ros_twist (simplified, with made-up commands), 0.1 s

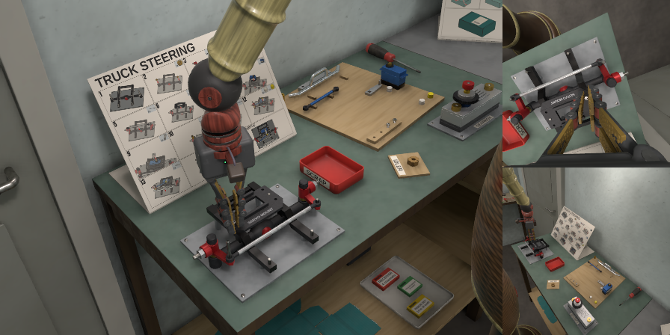R 436 445 960, 0 -1 -100, 26 97 -1, 8. Base. Camera -200 773 1621, 68 -40 -61, -55 -83 -7

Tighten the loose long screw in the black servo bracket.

twist: {linear: {x: 0.008, y: 0.007, z: -0.001}, angular: {x: 0.00, y: -0.03, z: -2.28}}
gripper: {position: 0.005}
cmd_vel: {linear: {x: 0.000, y: 0.000}, angular: {z: 0.00}}
